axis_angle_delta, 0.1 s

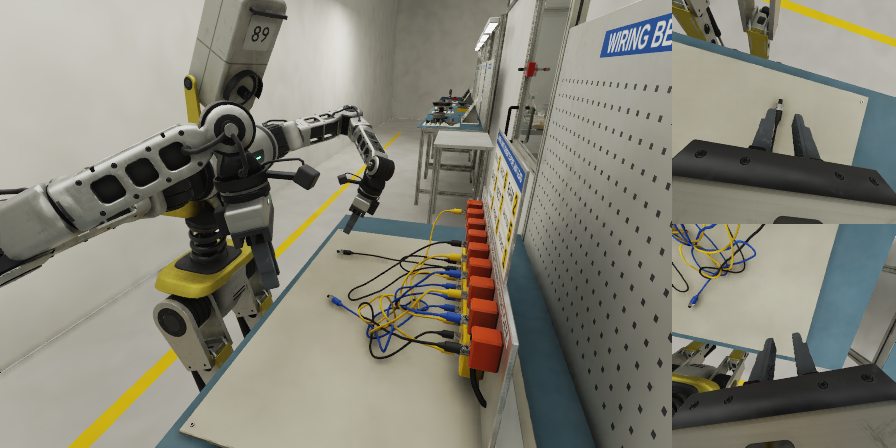R 328 -348 262, 18 7 -98, 42 -91 1, 24. L 284 242 91, -42 -1 -91, -4 100 0, 24. Base. Camera 553 -764 530, -27 88 -38, 95 30 0

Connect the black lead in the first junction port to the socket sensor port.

right position: 0.0 0.0 0.0
left position: -0.1 -0.5 -4.4; rotation: -0.04 0.08 1.00 0.8
base: 0.0 0.0 0.0
